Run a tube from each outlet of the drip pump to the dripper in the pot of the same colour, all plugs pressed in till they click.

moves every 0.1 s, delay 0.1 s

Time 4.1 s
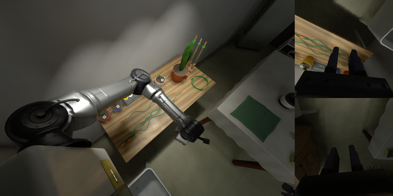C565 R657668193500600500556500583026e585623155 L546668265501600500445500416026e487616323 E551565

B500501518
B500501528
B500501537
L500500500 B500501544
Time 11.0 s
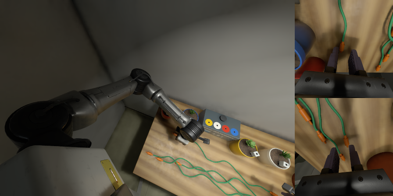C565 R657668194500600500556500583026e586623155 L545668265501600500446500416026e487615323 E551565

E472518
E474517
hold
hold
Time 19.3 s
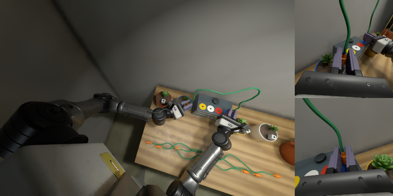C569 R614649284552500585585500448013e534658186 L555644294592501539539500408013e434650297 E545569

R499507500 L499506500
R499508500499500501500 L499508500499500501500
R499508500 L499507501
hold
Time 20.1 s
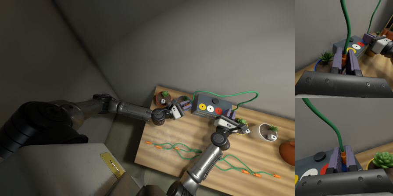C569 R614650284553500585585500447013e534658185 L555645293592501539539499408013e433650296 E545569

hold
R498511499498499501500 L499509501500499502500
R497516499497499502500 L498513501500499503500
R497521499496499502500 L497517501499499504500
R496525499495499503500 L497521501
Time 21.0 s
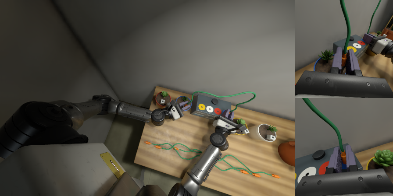C569 R613653284551501586586500449014e535658183 L555647293592501540540500408013e432651294 E545569

R496520498496500503500 L497517501499499504500
R497514498497500502515 L497512501499500503515
R498508499498501501500 L498507500499500502500
R499502499499501501500 L499502500500500502500
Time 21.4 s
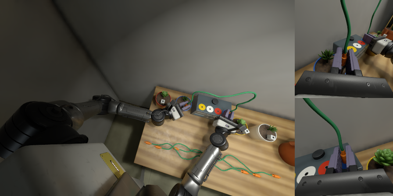C569 R613653284551500586586500449013e535658183 L555647293592500539539499408013e433651295 E545569

R500499500500501500500 L500500500500500501500
R500497500 L500497500
L501497500
hold
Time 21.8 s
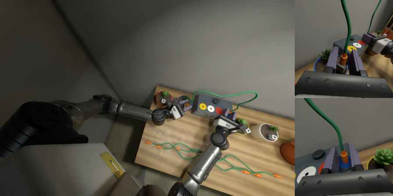C569 R614652284553500585585500447028e535657185 L555646294592501539539500408028e434650295 E545569

hold
hold
hold
hold
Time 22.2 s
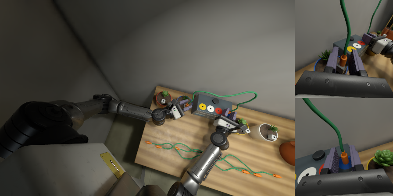C569 R614652284553500585585500447028e535658185 L555647294592501539539500408028e434650295 E545569

R495495492 L491495496
R490489482500499500500e485505490 L481489491500501501500
R483485471498496502500e483506480 L471484484499505504500
R480482466495491503500e490505471 L468482480497509507500
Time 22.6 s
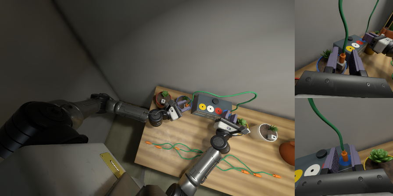C569 R610647277550502586586500450028e529659180 L548642290593504537537500407028e428648298 E545569

R487488469491486504500e512500464 L479489478496514512500
R495497476488482505500e535495459 L492499478496518515500
R501501477487479504500e547490457 L499503476497520517500
R501503475486478504500e549485458 L498504474498520519500
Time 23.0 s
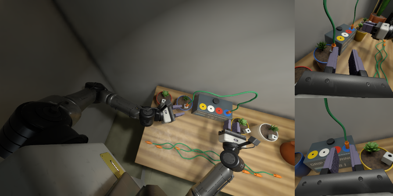C569 R606645265527519594596500472028e540658164 L542640280596525513513500401028e426638313 E545569

R498503472485477503500 L495504473499519520500
R498503471484477501500 L494504474500518519500
R500503471484477500500 L495504474501516519500
R500503470485477499500 L494503474502514519500
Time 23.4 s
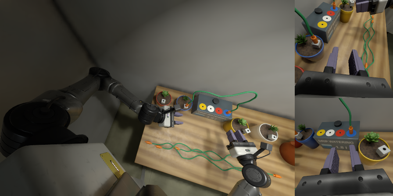C569 R605646253495541591600500505028e559648149 L539641268585551489487500401028e437626326 E545569

R500503469485477498500 L493503474503513519500
R500503468485477497500 L493503475504512518500
R500502468485477495500 L494503475505510517500
R501504468486478494492 L494504476505508516490
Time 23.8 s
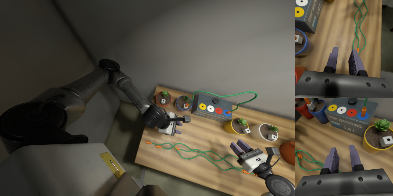C569 R604647240469561573592500539028e572637141 L536642257566572480470501405028e453619329 E545569

R501506468487478492500 L493507476505506516500
R501508468487478492500 L493509476505505516500
R501511468487478491500 L493512476505504516500
R503512469488477490500 L494515478506502515500
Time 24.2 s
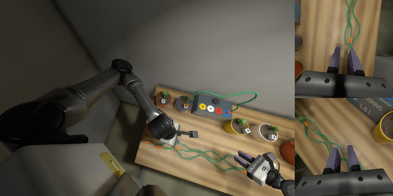C569 R605651226458577547575500567020e580628136 L533646247545587482463500407018e469617324 E545569

R503514470490477489500 L493517478506500514500e529508478
R503514471491478488500 L493517479505499514500e526510477
R502514474492478487500 L494517482505498514500e523509478
R503514479493478486500 L495516487505496514500
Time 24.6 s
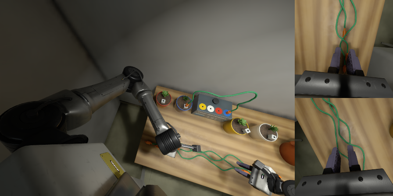C569 R606656213461590521548500588020e584621132 L530654238526596490464500407018e481621315 E545569

R504513486494478486500 L496515491505494514500
R503513490495478485500 L496516494504493513500
R503513494496478485500 L496516497504492513500
R502513497498478485500 L496516499503490513500
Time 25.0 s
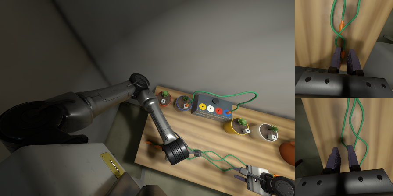C569 R607662208478597504516500599020e586618131 L528661236506600498473500404018e486624307 E545569

R503512499499479485500 L498515500503489512500
R502511500500481487500 L498513501502489511500e504503492
R502508500501486490500 L498510500501491508500e506497497
R501506500501491493500 L499507501501494505500e505495500
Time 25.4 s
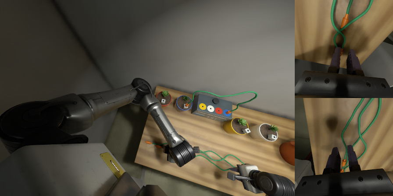C569 R608667208497600500488500599020e586617130 L527666235490600501489500401018e488625304 E545569

R501503500500495496500 L500503501500497503500e503497500
R500501500500498499500 L500501500500499501500
hold
hold
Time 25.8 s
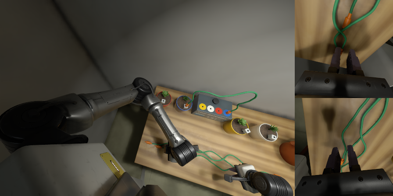C569 R608668208500600500484500599020e586617130 L527667236488599501492500400018e489624304 E545569

R501505500 L499505499
R501512500 L498512499
R501521499 L497521499
R501527498 L497526499
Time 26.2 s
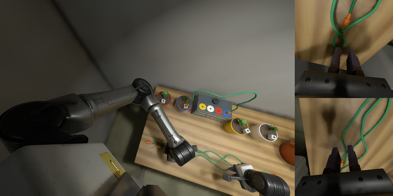C569 R609673208500600500484500599020e585619130 L527672235488599501491500400018e488626303 E545569

R500525499 L497524499
R500520500 L498519500
R501514500 L499513501
R500509500 L499508501
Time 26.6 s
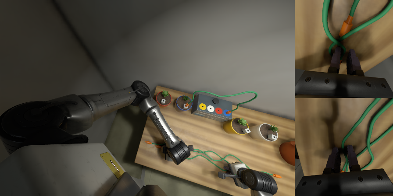C569 R609682208500600500484500599020e583622131 L526681235488599501491500400018e485629302 E545569

L499504500
R500501500
hold
R500501500500500500480 L500500500500500500482
hold
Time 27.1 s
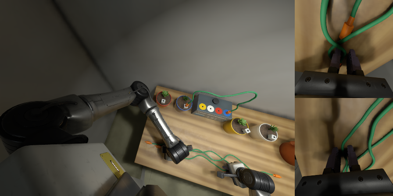C569 R609683208500600500484500599020e582623131 L526682235488599501491500400018e485629302 E545569

hold
hold
hold
hold
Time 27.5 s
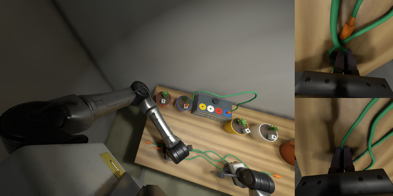C569 R609683208500600500484500599005e582623131 L526682235488599501491500400005e485629302 E545569

hold
hold
R500499500 L500495500
R499497499 L500489501
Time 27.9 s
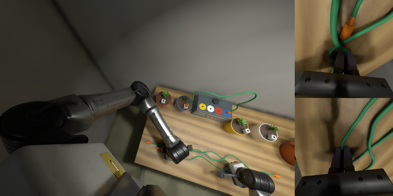C569 R609683208500600500484500599005e582623131 L525681235488599501491500400005e485629302 E545569

R498494497500501500500 L502484506500501500500
R497493493500502500500 L505483513500504500500
R495496489500505500500 L508489523500508500500
R493499486500507500500 L510496529500511500500
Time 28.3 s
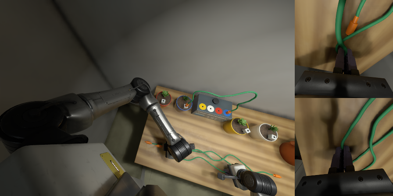C569 R607680205500600500488500599005e582621128 L528675241488599502485500401005e486624307 E545569

R492500484500508500500 L510500532500513501500
R492500485500507500500 L510503530500513500500
R494503487500506500500 L509509525500511500500
R496505491500505500500 L506515517500509500500
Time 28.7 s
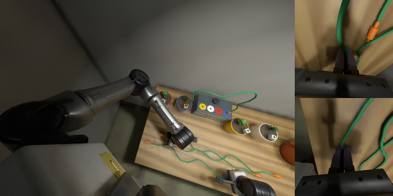C569 R604681198500600500498500600005e580618122 L532677253488599504467500405005e485619313 E545569

R498504495500503500500 L502515509
R500503499500501500521 L501511502500502499521
hold
L500501500500500500500
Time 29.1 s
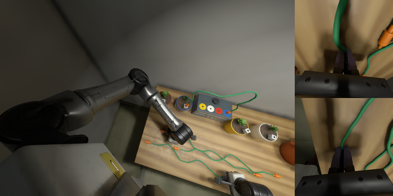C569 R604682197500600500501500600007e580618121 L533681255489599504463500407010e484619313 E545569

R500500500
hold
hold
R500499500 L500499500
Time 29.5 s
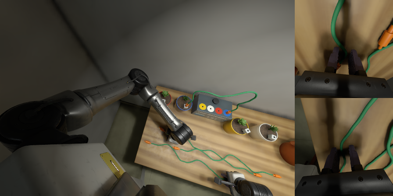C569 R604682197500600500501500600026e580618121 L533681256489599504463500407026e484619313 E545569

R500491500 L500491500
R502481500500501500500 L498481499
R509472499500505500500 L489474495500499499500e495495508
R517468498500510500500 L477471491499497497500e488498510
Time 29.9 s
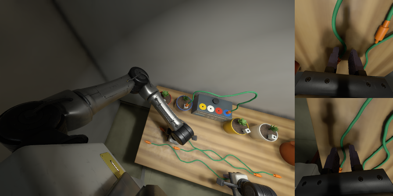C569 R605675197500600500504500600026e581615120 L531674255489599504463500407026e484617315 E545569

R525475496500514500500 L463478487499496496500e481503511
R530486496500517501500 L455487484498496495500e477509509
R531494496500518501500 L454495483498496495500e475513506
R529498496500517500500 L458499485498496496500
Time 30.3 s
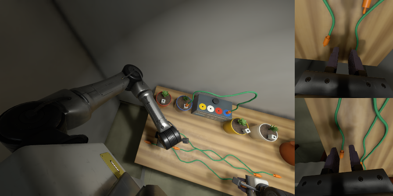C569 R618667195499600500528500596026e584612121 L513667248497600501469500405026e474620319 E545569

R522500497500512499500 L469500489499496497500
R514500498500507499500 L480501493
R507500499500504500500 L491500496500499499500
hold
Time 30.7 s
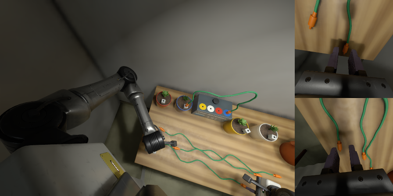C569 R624667194500600500540500592026e585613123 L503667245500600500473500404026e469624319 E545569

L500500500
R500500500
L500501500
R499500497500502500500 L498506499500501500500
R498502494500505500500 L497513498500503500500
R497515491500508500500 L495522497500504500500
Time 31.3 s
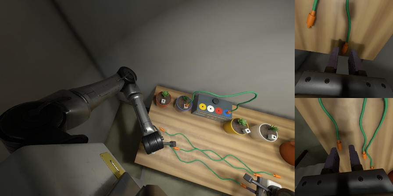C569 R624668194500600500542500591026e584613122 L503669245500600500472500404026e468625319 E545569

R497528490500508500500 L495528497500504501500
R497532494500505500500 L496526498
R499528498 L499521499500501500500
R501520500 L500514500
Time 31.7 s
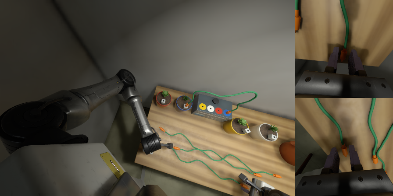C569 R623679191500600500551500586026e581617123 L501680244499600500468500405026e467628317 E545569

R501512500 L500508500
R500506500 L500504500
hold
L500502500500500500500
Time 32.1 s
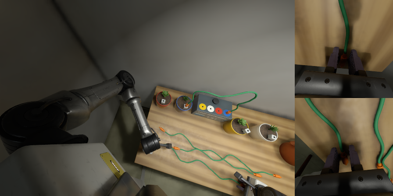C569 R623683190500600500551500586026e580619123 L501683244500600500467500406026e466628317 E545569

R500502500500500500474 L500502500500500500474
hold
hold
hold
hold
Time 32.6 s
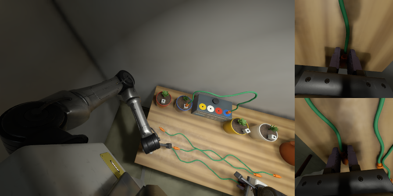C569 R623683191500600500551500586014e580619123 L501683244500600500467500406014e466628317 E545569

hold
hold
hold
R499491500 L500493500
R499479500501500502500 L500483500499502498500
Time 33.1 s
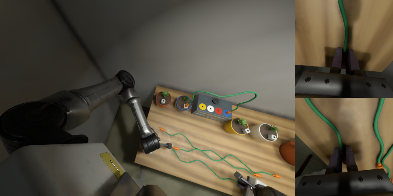C569 R623683191500600500551500586013e581618123 L501683244500600500467500406013e466628317 E545569

R499469501504502507500 L502473499496507491500e496490510
R499465501507503512500 L504469499494511484500e489488515
R497466502509504515500 L503470498491513481500e483486518
R496468502510504516500 L504472497490513480500e478486519
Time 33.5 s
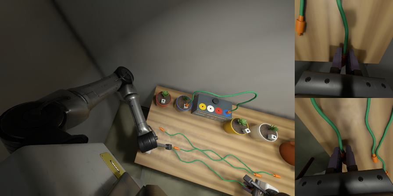C569 R623669191488599508553500585013e583613120 L502671243516598492456500410013e462622323 E545569

R497467504511504517500 L506471498488511479500
R498465507512505518500 L509469500486509479500
R499463516513506518500 L517467507486507479500
R500464524514506519500 L527467513485503478500
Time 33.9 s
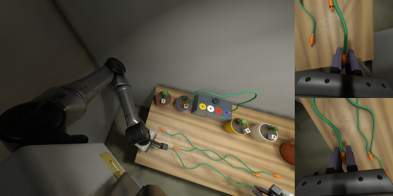C569 R622654193465590526559500580013e584611121 L505658243542586470443500418013e450615332 E545569

R502473534515506519500 L538475520485498478500
R504483541515506518500 L546485525486494479500
R504492543514506517500 L549492528487490480500
R505496542514506515500 L548495530489485480500
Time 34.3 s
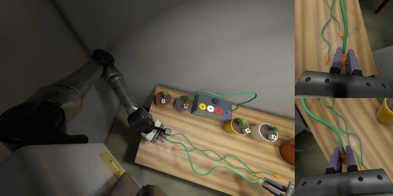C569 R623644209446569548566500575013e587619134 L523648252567561457446500416013e440613334 E545569

R505498539513506514500 L545498529491481482500e481539475
R504498536512505512500 L542499528493479484500e486546466
R504498533511505511500 L540499526495477486500e492548460
R505498531510505509500 L537499526497476487500e498548455
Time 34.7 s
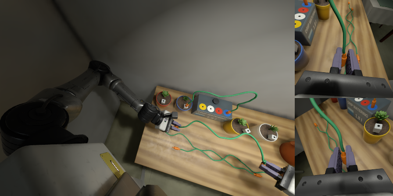C569 R625643225439546564572500569013e588626149 L542647264589536472470500405013e434630322 E545569

R505498529510505508500 L534499525498474489500e503546450
R504498527509504508500 L531500524499474490500
R504498526508504507500 L529500522500473491500
R504498525507504506500 L527500521501473492500
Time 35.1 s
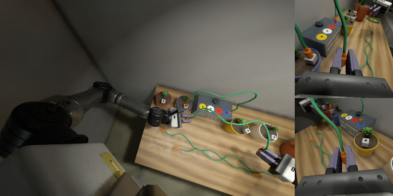C569 R627642238438529573576500565013e587629160 L556646275598520506506501400013e437647301 E545569

R504498523507504505500 L524500521501473493500
R504498522507503505500 L522500520501473494500
R503499521506503505500 L521500519502472495500
R504499520506503505500 L520500518502472496500
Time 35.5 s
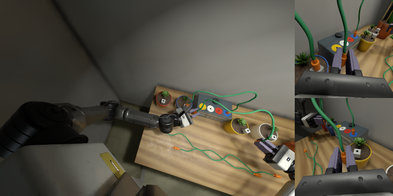C569 R629641248440516579580500561013e587630170 L567645284590509544544501410013e448656278 E545569

R504499519506503504500 L519500517502473496500
R503498519505503503500 L517500516502473497500
R503498517504503503500 L516500515502473498500
R503499515504502503500 L514500512501476498500e542487484
